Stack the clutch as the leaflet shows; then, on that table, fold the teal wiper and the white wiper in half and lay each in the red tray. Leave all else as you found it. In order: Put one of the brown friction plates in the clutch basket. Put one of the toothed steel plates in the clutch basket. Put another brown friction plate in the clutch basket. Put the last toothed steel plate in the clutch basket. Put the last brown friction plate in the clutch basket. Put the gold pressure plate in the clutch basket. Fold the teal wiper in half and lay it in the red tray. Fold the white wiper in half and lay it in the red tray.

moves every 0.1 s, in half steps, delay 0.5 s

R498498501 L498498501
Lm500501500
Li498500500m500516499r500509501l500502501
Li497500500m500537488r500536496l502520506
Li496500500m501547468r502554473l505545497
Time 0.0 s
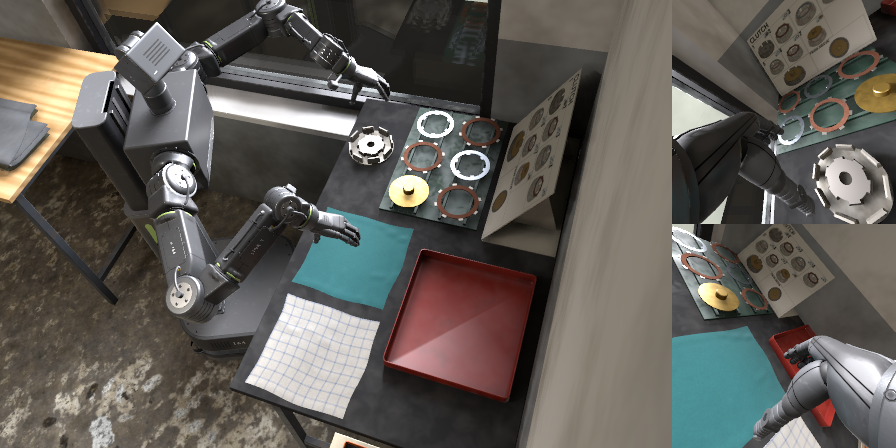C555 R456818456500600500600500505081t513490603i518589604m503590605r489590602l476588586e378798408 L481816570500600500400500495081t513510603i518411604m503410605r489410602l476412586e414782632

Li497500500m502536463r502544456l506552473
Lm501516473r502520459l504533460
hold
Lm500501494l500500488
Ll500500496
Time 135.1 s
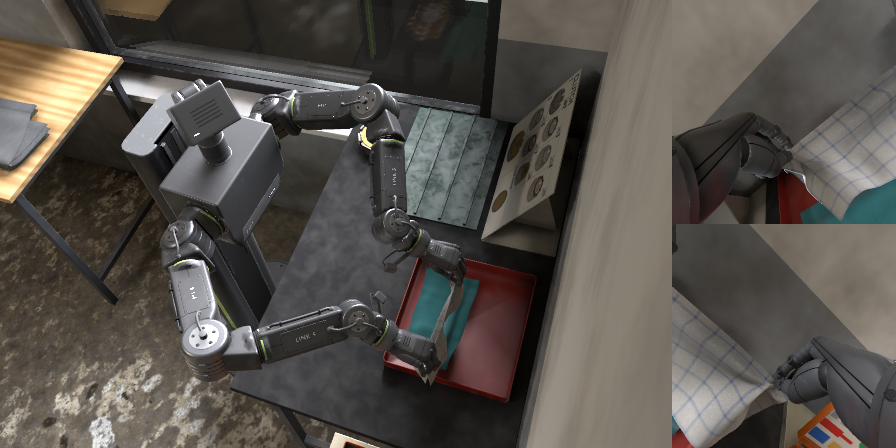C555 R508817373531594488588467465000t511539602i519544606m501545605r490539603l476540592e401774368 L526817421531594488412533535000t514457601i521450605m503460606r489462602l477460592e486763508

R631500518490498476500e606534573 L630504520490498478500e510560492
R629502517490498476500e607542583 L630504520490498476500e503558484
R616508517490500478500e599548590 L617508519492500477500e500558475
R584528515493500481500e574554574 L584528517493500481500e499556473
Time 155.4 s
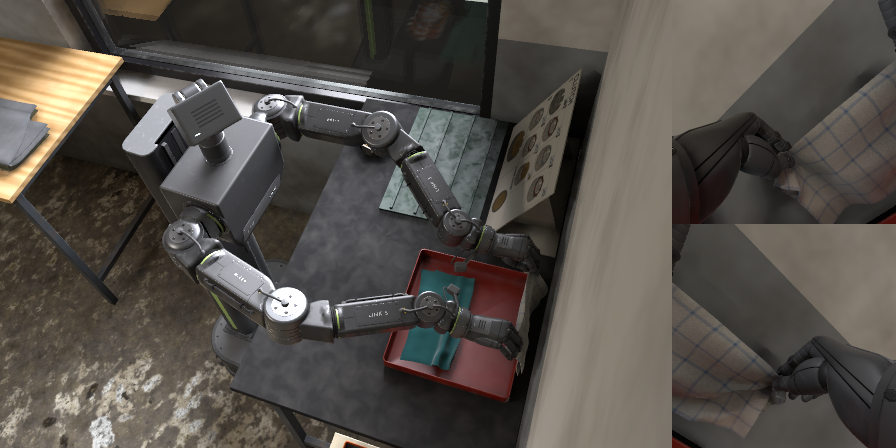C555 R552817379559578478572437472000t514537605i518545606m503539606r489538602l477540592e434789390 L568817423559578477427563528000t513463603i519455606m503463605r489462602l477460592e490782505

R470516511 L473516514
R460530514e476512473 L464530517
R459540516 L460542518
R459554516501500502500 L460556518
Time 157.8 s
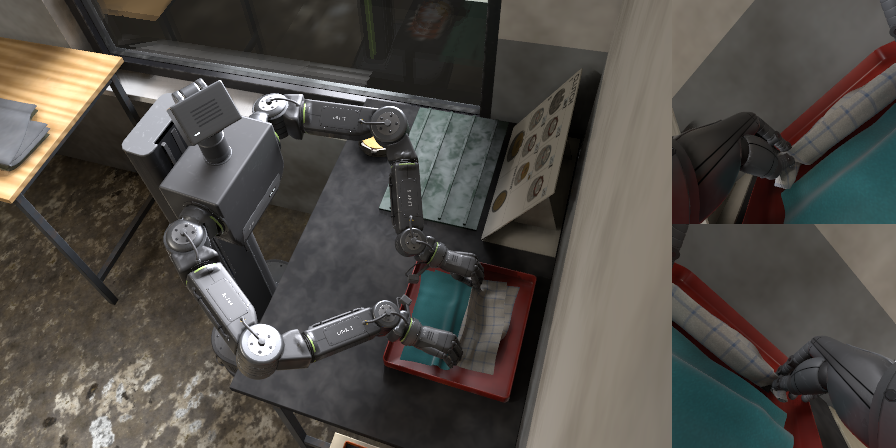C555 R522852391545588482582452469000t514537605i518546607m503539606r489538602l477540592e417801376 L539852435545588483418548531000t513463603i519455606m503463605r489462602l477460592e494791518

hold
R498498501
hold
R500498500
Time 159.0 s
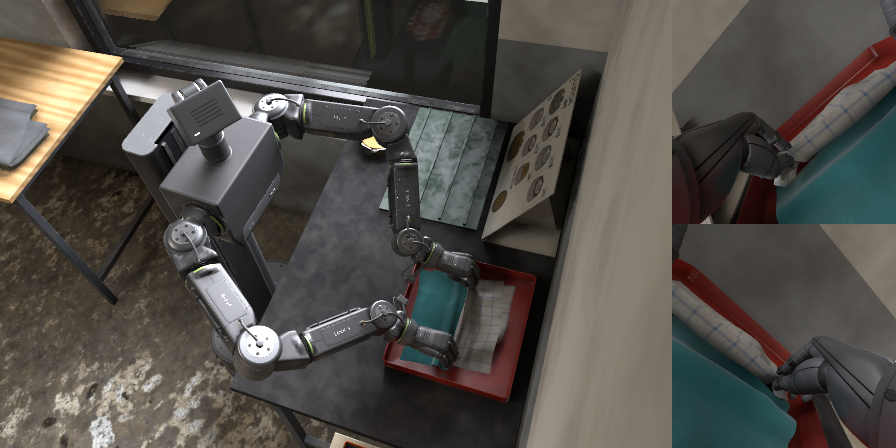C555 R521853391544588483582453468000t514537605i519546607m503539606r489538602l477540592e416801376 L538853435544588483417547532000t513462603i519455606m503463605r489462602l477460592e494791518

Lt503474485i496522490m501504497r500495500l499497500
Lt497505500i498494501m500491501r500492500l499493501
Lt494522501i497492501r500492500l495485503
L498500501t494521501i498492501m500491500r500494500l496484502
Lt495517501i499492501l498483501
Li500492500l500483499
Li500492500l501483497
Li500492499l504486496
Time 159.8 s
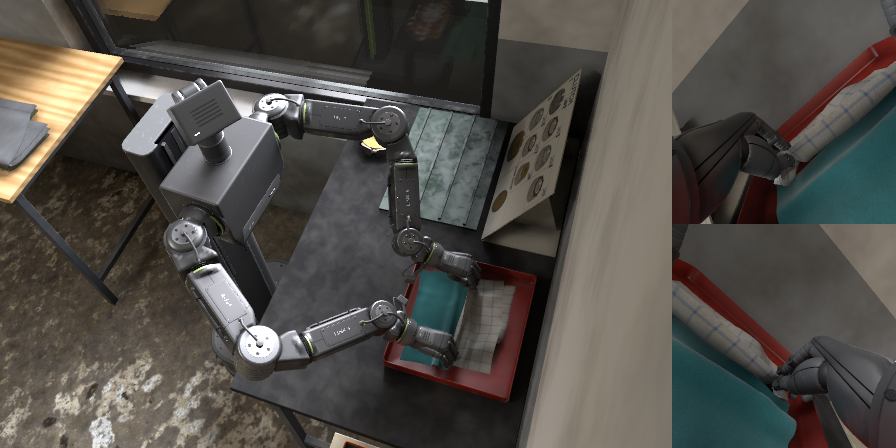C555 R521853391544588483582453468000t514537605i519546607m503539606r489538602l477540592e416801376 L538853435544588483417547531000t513466603i518450607m503457606r489455602l475453594e494791518

Li500492499
Li500492498
Li501490498
Li501491498
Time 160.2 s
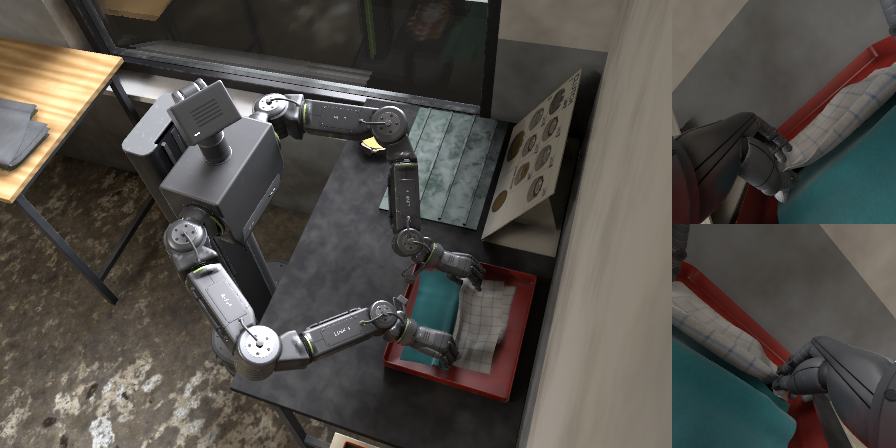C555 R521853391544588483582453468000t514537605i519546607m503539606r489538602l477540592e416801376 L538853435544588483417547531024t508483604i517440608m503452605r489452602l473432594e494791518

hold
Li500497500
hold
Rt503531482i498486494m501499498r500508500l499505500
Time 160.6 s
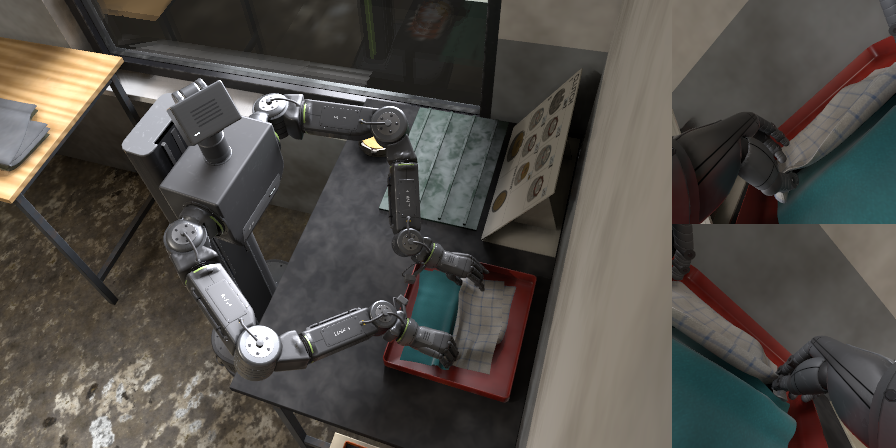C555 R521853391544588483582453468000t514537605i519546607m503539606r489538602l477540592e416801376 L538853435544588483417547531029t508483604i517430606m503452605r489452602l477425592e494791518

Rt498503496i498508501m500509500l499507500
Rt495490499i498508501r500508500l495515503
Rt495487500i499508501r500505500l497516502
Rt494479501i500508500l498516501
Ri500508500l500517499
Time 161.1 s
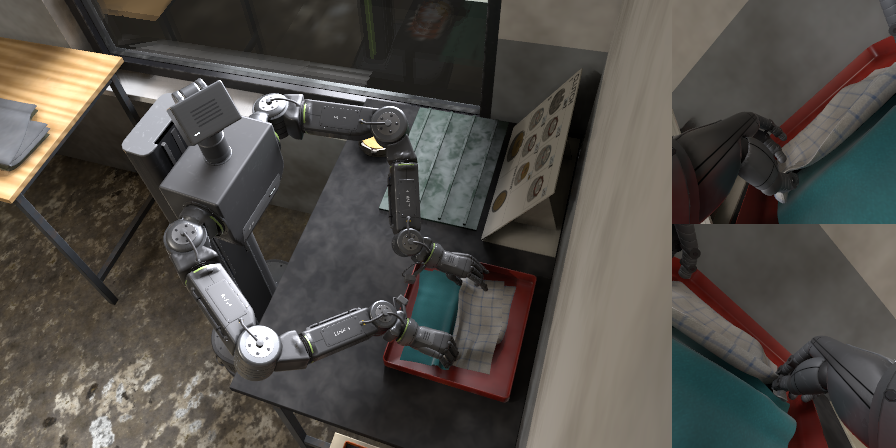C555 R521853391544588483582453468000t514538605i518546607m503540606r489539602l477541592e416801376 L538853435544588483417547531033t508483604i518424605m503452605r489452602l477425592e494791518

Rt498491500i500508500l502513499
Ri500508499m500500499l504511498
Ri500508499l504509497
Ri500508499
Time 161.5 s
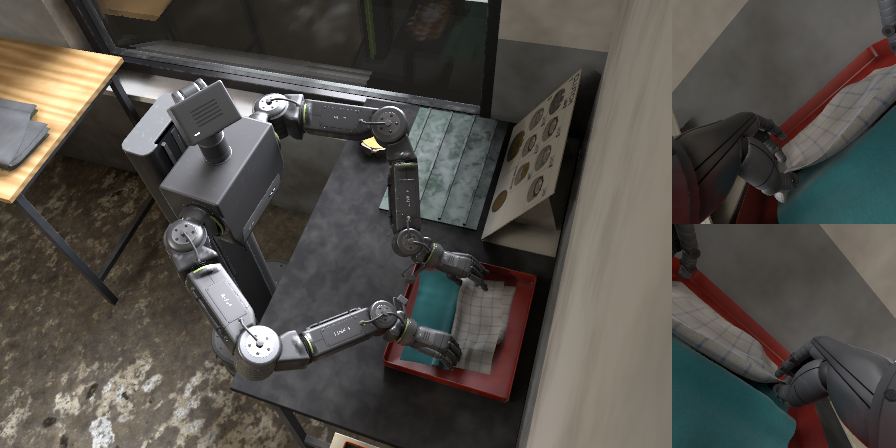C555 R521853391544588483582453468017t509524604i517558608m503548606r489548602l473561594e416801376 L538853435544588483417547531033t508483604i518424605m503452605r489452602l477425592e494791518

Ri501510498
hold
hold
R496498501 L497496503
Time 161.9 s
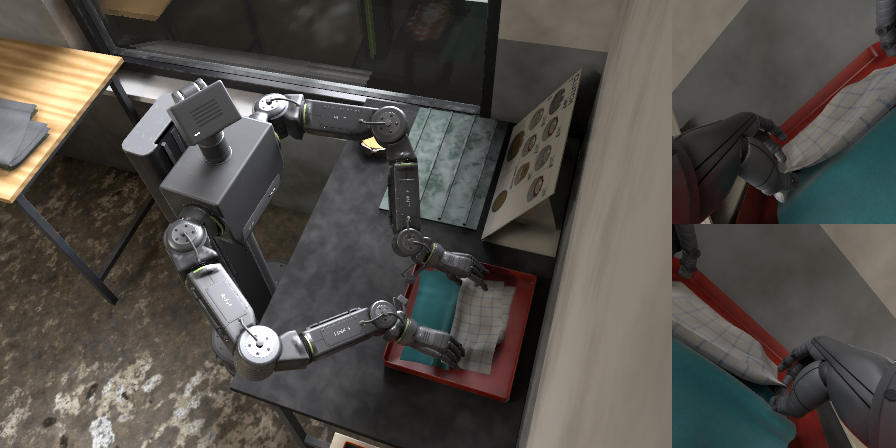C555 R521853391544588483582453468028t508518604i517568607m503548605r489548602l476576591e416801376 L538853435544588483417547531033t508483604i518424605m503452605r489452602l477425592e494791518

R492496503 L493496505
R489492504 L487492507
R484490508 L484490508
R482486508 L482486508
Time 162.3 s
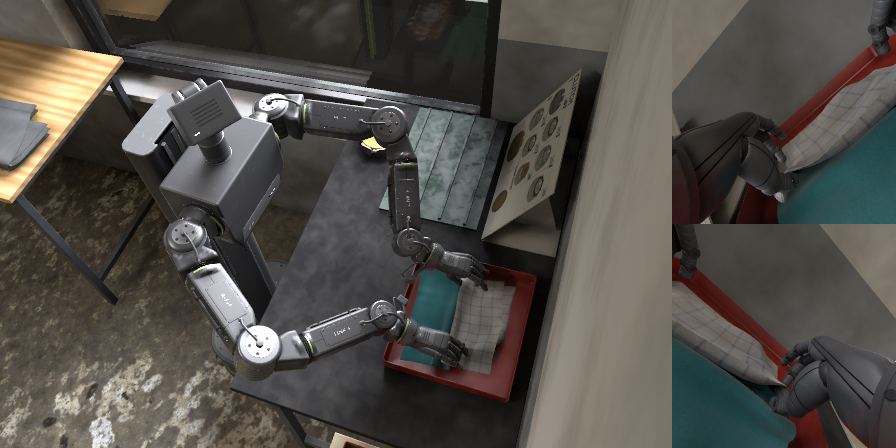C555 R521853391544588483582453468032t508517604i518576605m503548605r489548602l477578590e416801376 L538853435544588483417547531033t508483604i518424605m503452605r489452602l477425592e494791518

R478484510 L480484509
R478480510 L478480510
R476478510 L476478510
R477470508 L478470510
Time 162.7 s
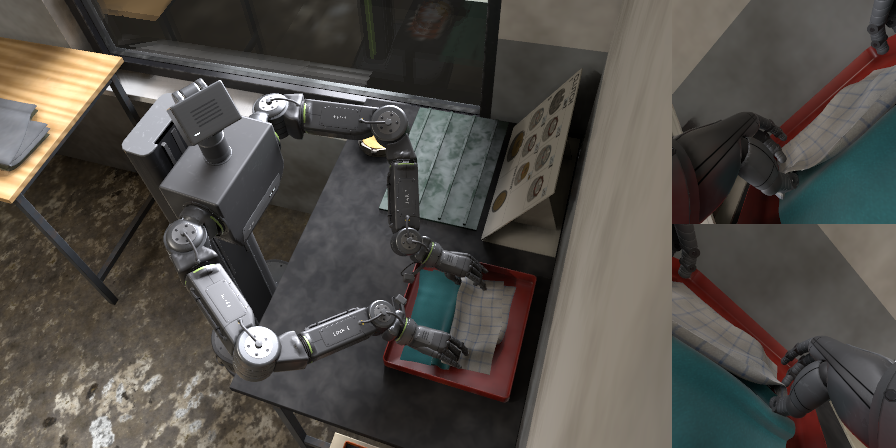C555 R519852392544588483582453468032t508518604i518576605m503548605r489548602l477578590e415801375 L536852436544588483417547531033t508483604i518424605m503452605r489452602l477425592e494790519

R479464507 L479464507
R482454508 L481454507e501472508
R486450507 L483450506e500468506
R489460506 L489460506
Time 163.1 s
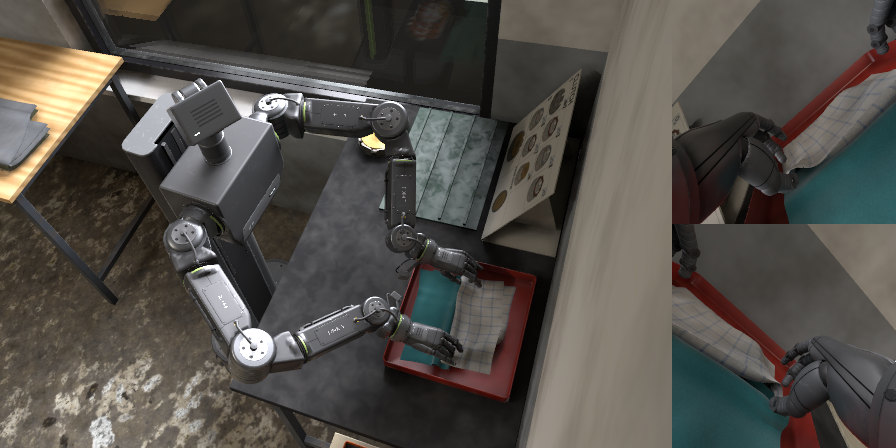C555 R516849393544588483582453468032t508517604i518576605m503548605r489548602l477578590e413800374 L533849437544588483417547531033t508483604i518424605m503452605r489452602l477425592e494789521

R493474505 L493476505
hold
hold
hold
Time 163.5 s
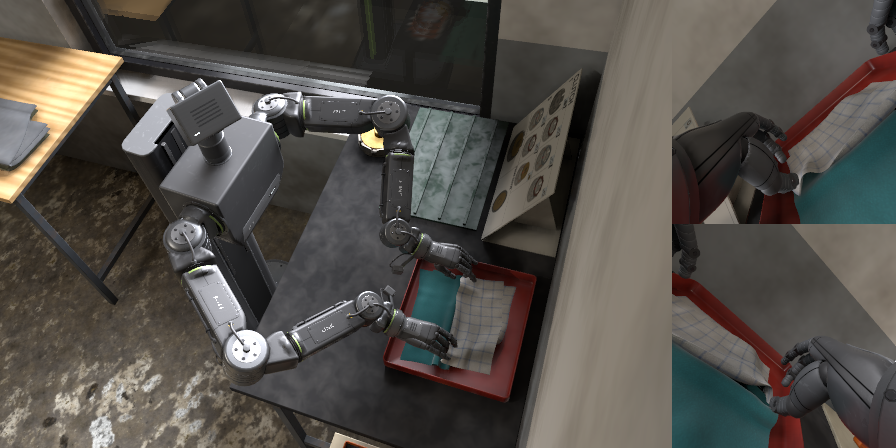C555 R513843394544588483582453468032t508517604i518576605m503548605r489548602l477578590e411797372 L530843438544588483417547531033t508483604i518424605m503452605r489452602l477425592e494784523

hold
R503500501501500504500t505506500i500493500m500506500r500506500l500491501
R507502502505500509500i500488500l500485501
R511506500507500513500t504506500i500487500l500486501
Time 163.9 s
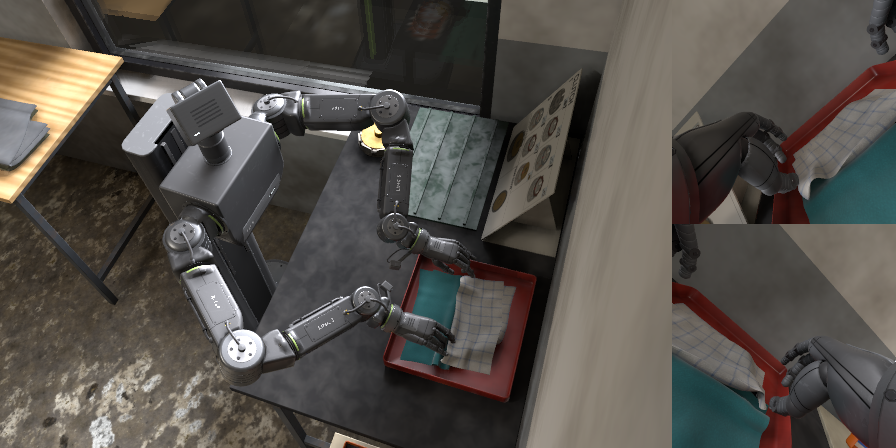C555 R513840394544588483582453468032t508517604i518576605m503548605r489548602l477578590e410795371 L529841438544588483417547531033t508483604i518424605m503452605r489452602l477425592e494783523

R511506502505500513500i500488500l500488500e520482510
R511506502505500513500t501499500i500491500r500501500l500494500
R510506503505500513500t501509497i500497499m500498499l500495500
R510506503505500515500t500501500i500499500m500501500
R510506503505500515500i500499500m501500500
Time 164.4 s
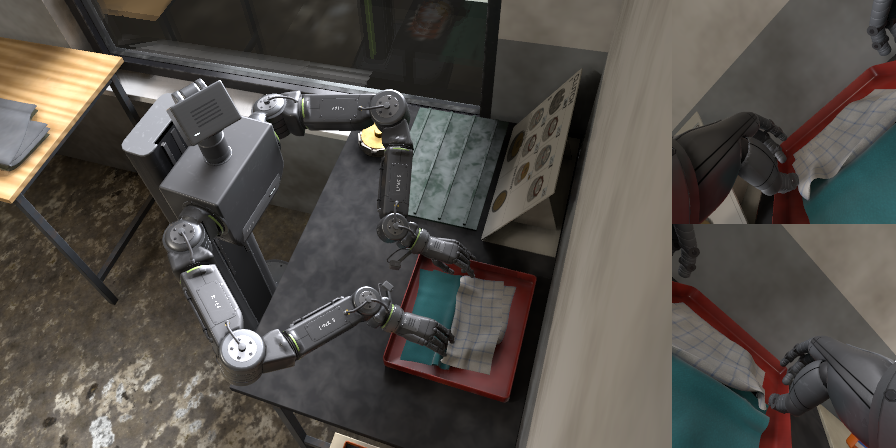C555 R513841394541590485584457467024t512523604i518566605m503554605r489554602l476565592e411794372 L529841438544588483417547531033t508483604i518424605m503452605r489452602l477425592e494783523

R511504502505500515500t501511496i499491498m500497499
R511506502505500513500t500498501i500499501m500500501
R511506502505500513500t500500501i500501500m500501500
R511506502505500513500t499492502i500501501m500502501
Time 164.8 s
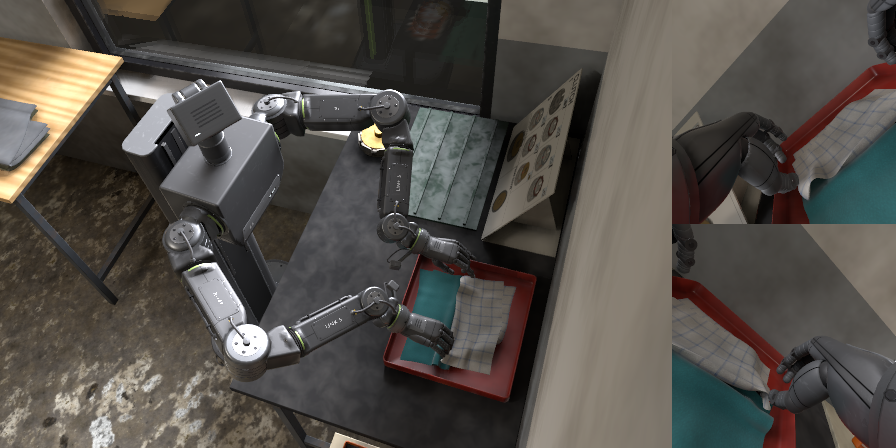C555 R515843394534593487587464466015t513528603i518558605m503553604r489555602l476557592e414792374 L529841438544588483417547531033t508483604i518424605m503452605r489452602l477425592e494783523

R510506503505500513500t500496501
R510506503505500513500
R507510502504500511500
R505514502503500509500
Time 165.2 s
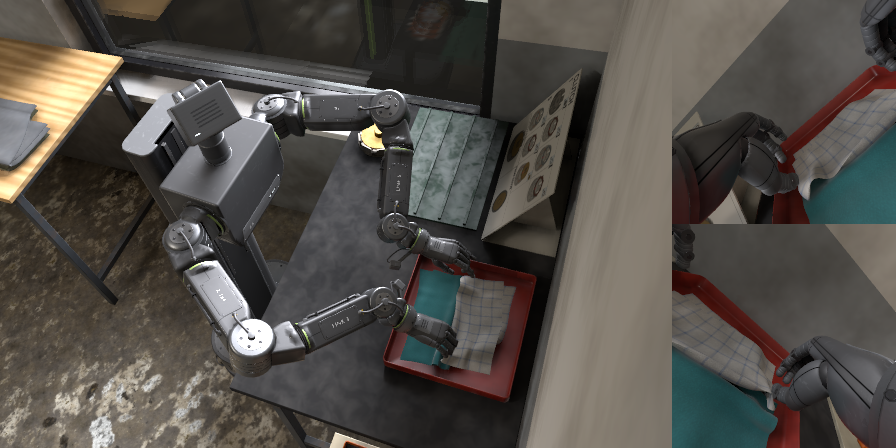C555 R517844395526596490590472465014t513528604i518556605m503553605r489555602l476557592e417790375 L529841438544588483417547531033t508483604i518424605m503452605r489452602l477425592e494783523

R501520504
R499524503501500504500
R497524503
R496524501
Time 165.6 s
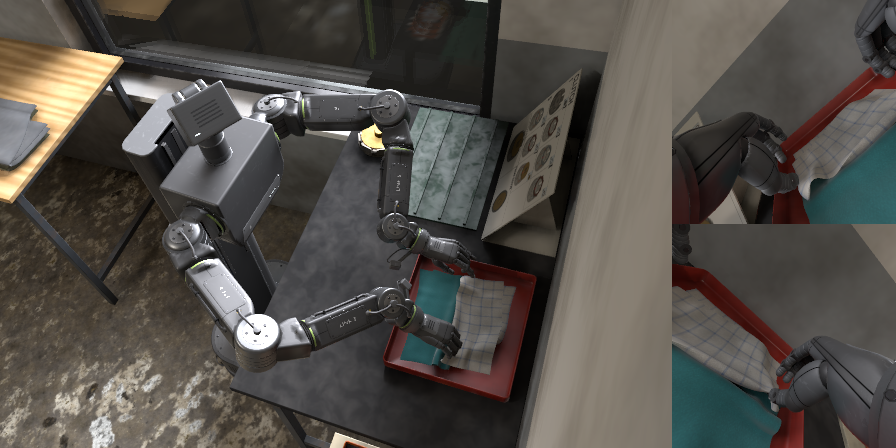C555 R519845395519598492591480465017t513524605i517554605m503554605r489555602l476557592e420790378 L529841438544588483417547531033t508483604i518424605m503452605r489452602l477425592e494783523

R494522502
R492522503
R492520503e501508502
R492520503e503506503
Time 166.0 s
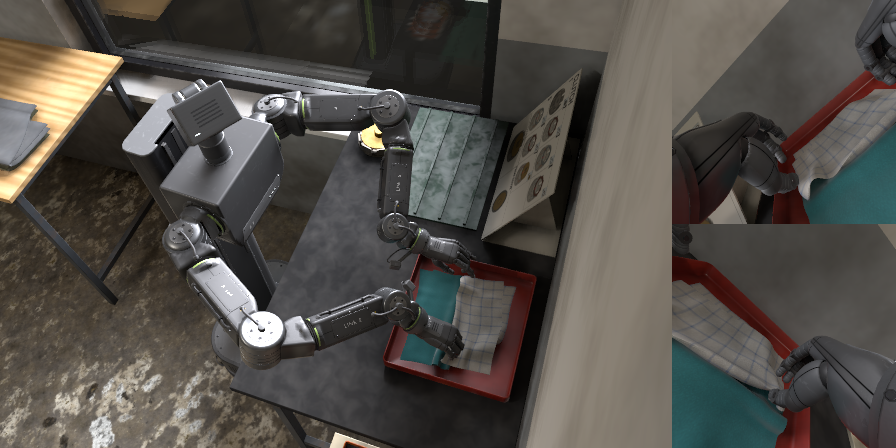C555 R519848395516598493592483465017t513524605i517554605m503554605r489555602l476557592e421791379 L529841438544588483417547531033t508483604i518424605m503452605r489452602l477425592e494783523

R494514502
R496506501
R496490501
R496476501
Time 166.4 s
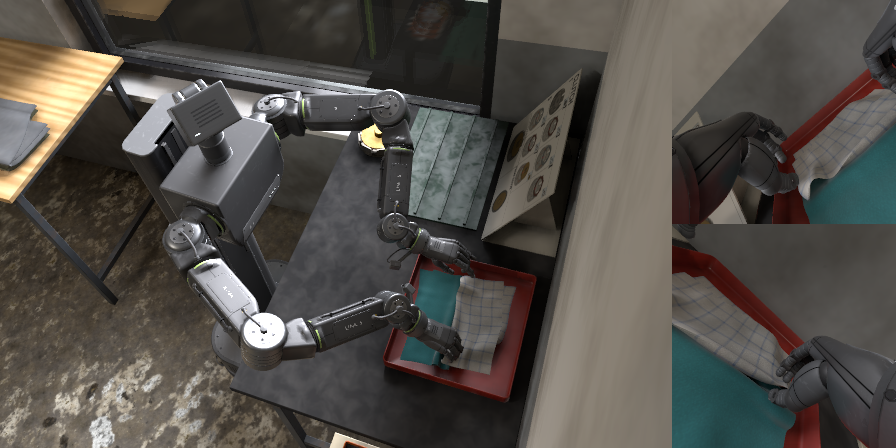C555 R518853395516599493592483465017t513524605i517554605m503554605r489555602l476557592e421793379 L529841438544588483417547531033t508483604i518424605m503452605r489452602l477425592e494783523

R496458501
R496446501
R496440501
R496444501
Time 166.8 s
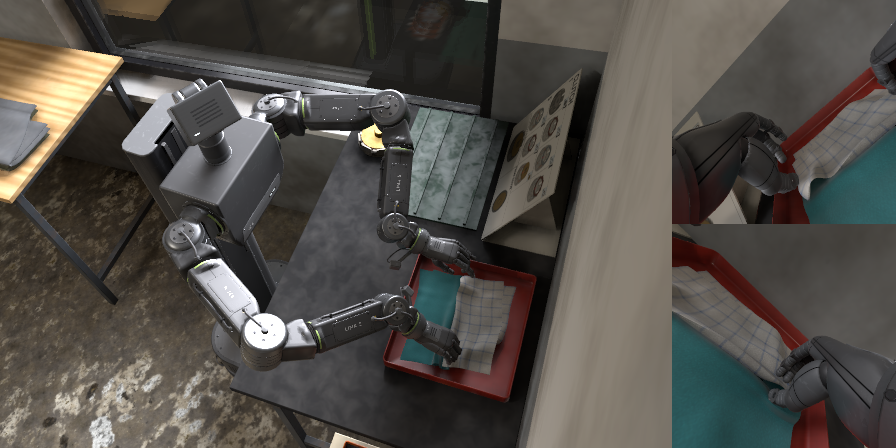C555 R518855395516599494592483465017t513524605i517554605m503554605r489555602l476557592e421793379 L529841438544588483417547531033t508483604i518424605m503452605r489452602l477425592e494783523

R496456501
R498472501
hold
hold
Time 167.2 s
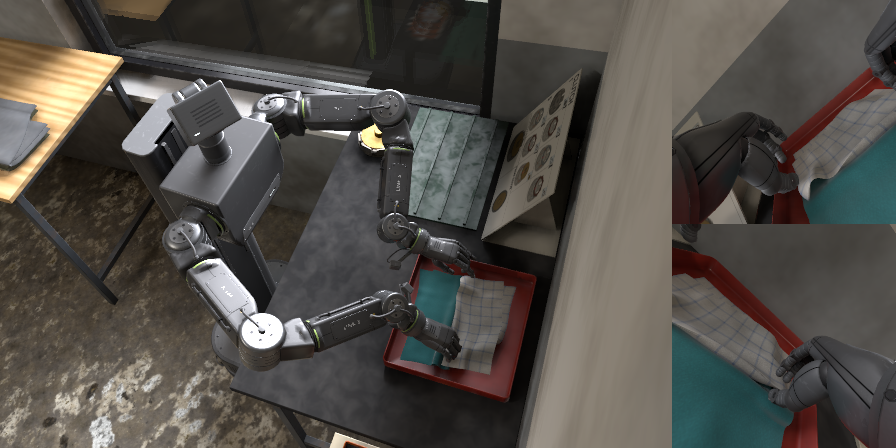C555 R517848395516599493592483465017t513524605i517554605m503554605r489555602l476557592e420790378 L529841438544588483417547531033t508483604i518424605m503452605r489452602l477425592e494783523

hold
hold
R497480503t500495500i500505500m500506500r500505500l501505500 L499480503t505506501i500509500m500480500r499480500l500507501
R492462503t500489500i500511500m500511500r500511500l501511500e497478499 L498462505t505509501i500505500l501505501
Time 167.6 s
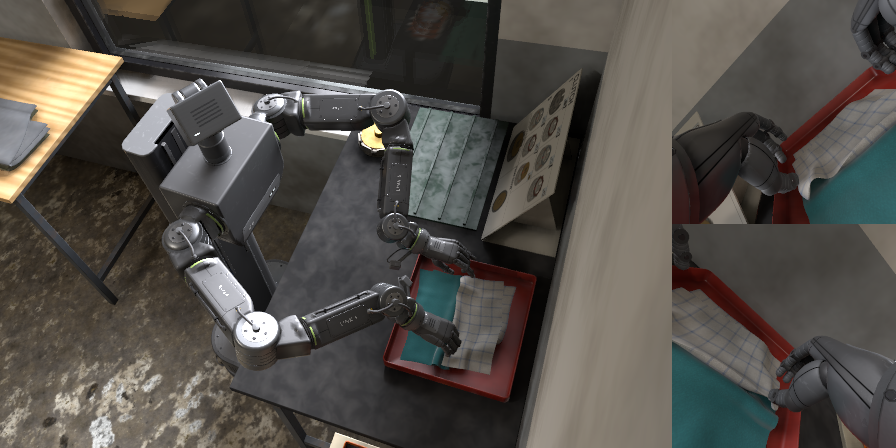C555 R517842395516599494592483465017t513524605i517554605m503554605r489555602l476557592e419787377 L529841438544588483417547531033t508483604i518424605m503452605r489452602l477425592e494783523

R474446498499500498500t500484500i500516500m500516500r500512501l500515500e478466486 L484444520501500502500m500484500l500500499
R447440495r500512500l500511500 L468438541502500506500t501505500m500491500r501491500
R415440487499500496500 L447440567504500511500r501495500l499495498e497448565
R388442484498500494500l500502500 L431444588507500513500e492434579
R370444480498500494500 L419448602508500516500e482422582
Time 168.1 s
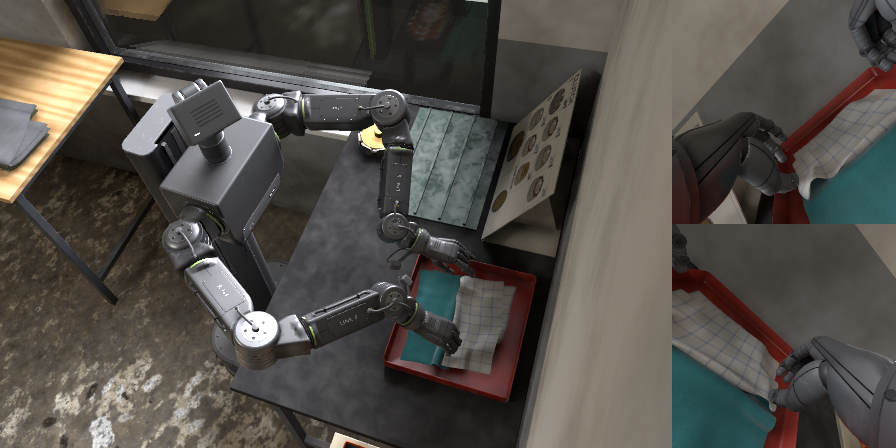C555 R517840395516599494592483465022t513522605i517557605m503557605r489557602l477559592e419786377 L529840438543588483417547531038t510486604i518428606m503442606r489442603l477429593e494781524

R361446479498500494500 L415450608508500518500e472410584
R359448479498500494500 L416452610508500518500e465416587
R364450482498500494500 L417454607508500518500e458416585
R378456483499500496500 L424458597508500516500e458434580
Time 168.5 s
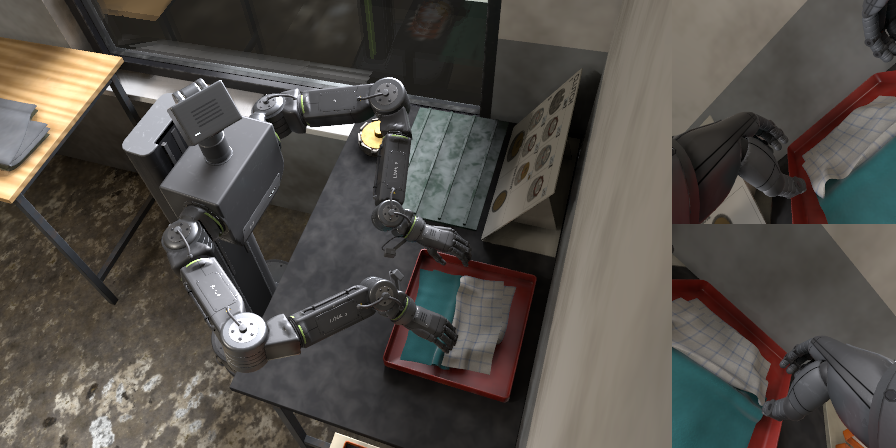C555 R507830393518598493592480465050t513508605i517571605m503571605r489571602l477573592e409781371 L523829447540590484416543532051t512492605i518429605m503429606r489429602l478430593e494774533

R395462486499500498500 L434464584507498514500e462452573
R418470489499500498500 L449472567507498513500e470472559
R438478492 L462480549
R463486496 L477488531
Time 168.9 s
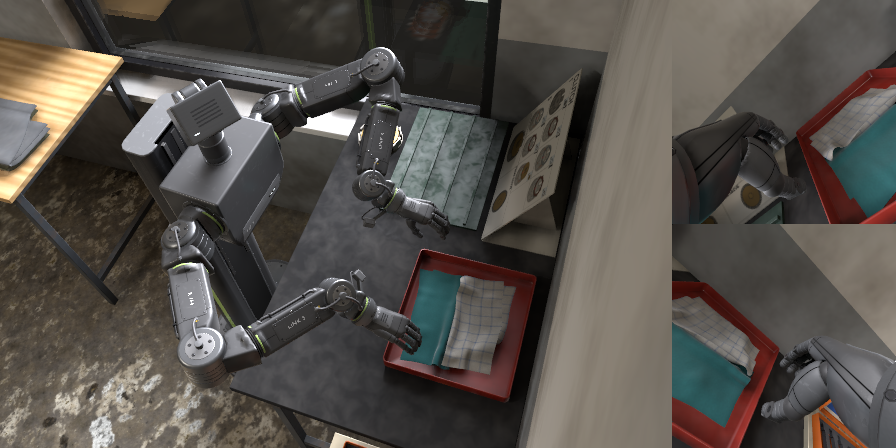C555 R485822390522597491591476465051t513508605i517571605m503571605r489571602l477573592e388779364 L510822463532594487413534534051t512492605i518429605m503429606r489428602l478430593e489760547

R480492498 L487494517501500504500
hold
hold
hold
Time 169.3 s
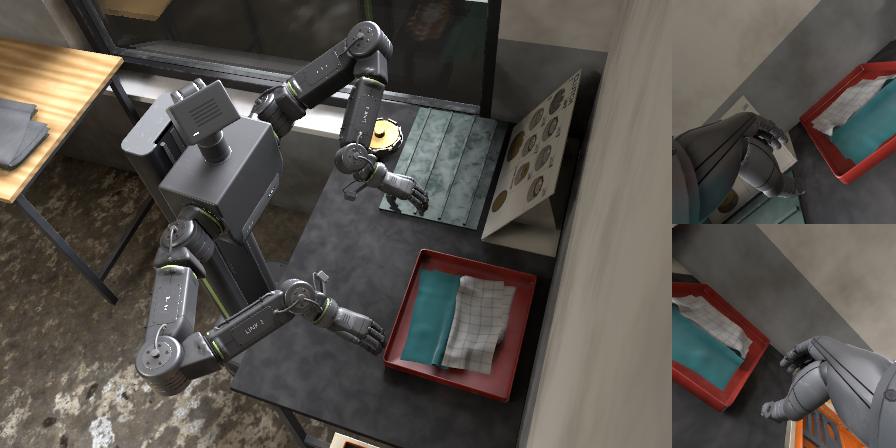C555 R471817388524597491590474465051t513508605i517571605m503571605r489571602l477573592e372780363 L500817475526596490410528535051t512492605i518429605m503429606r489428602l478430593e484754557

hold
hold
hold
hold
